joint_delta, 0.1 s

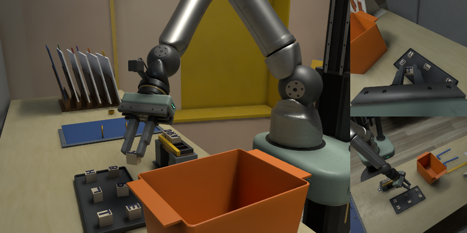R joints -124 -32 -116 125 32 8 101, 548 92 116, 50 50 -71, 70 -71 0, 23. Torso joints 382. Camera 703 679 360, -37 -88 -28, -92 39 -2

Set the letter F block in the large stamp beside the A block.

R519540529538552433544490
